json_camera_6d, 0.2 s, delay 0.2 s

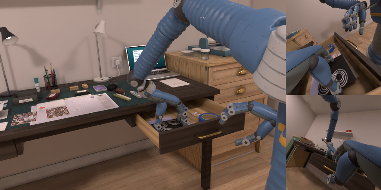R 381 152 981, -68 55 48, -54 -82 18, 80, tips 27 22 198, 37 128 200, 7 128 199, -22 129 194. L 143 157 1172, 13 95 30, -91 24 -34, 137, tips 27 6 200, 37 -152 201, 7 -163 200, -22 -154 194. Camera 1201, -6 -95 -32
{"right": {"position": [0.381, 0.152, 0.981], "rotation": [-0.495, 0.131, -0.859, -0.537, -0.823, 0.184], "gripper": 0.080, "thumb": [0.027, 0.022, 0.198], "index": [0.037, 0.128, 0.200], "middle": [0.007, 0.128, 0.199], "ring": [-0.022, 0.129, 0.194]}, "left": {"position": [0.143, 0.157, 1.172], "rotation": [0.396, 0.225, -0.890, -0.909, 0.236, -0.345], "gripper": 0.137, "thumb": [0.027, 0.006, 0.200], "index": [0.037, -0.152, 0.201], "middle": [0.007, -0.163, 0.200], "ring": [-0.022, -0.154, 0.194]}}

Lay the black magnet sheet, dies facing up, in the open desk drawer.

{"right": {"position": [0.376, 0.170, 0.970], "rotation": [-0.475, 0.199, -0.857, -0.577, -0.806, 0.132], "gripper": 0.080, "thumb": [0.027, 0.022, 0.198], "index": [0.037, 0.127, 0.200], "middle": [0.007, 0.128, 0.200], "ring": [-0.022, 0.129, 0.194]}, "left": {"position": [0.143, 0.154, 1.172], "rotation": [0.396, 0.225, -0.890, -0.908, 0.238, -0.344], "gripper": 0.147, "thumb": [0.026, 0.012, 0.198], "index": [0.037, -0.157, 0.201], "middle": [0.007, -0.169, 0.199], "ring": [-0.022, -0.160, 0.194]}}
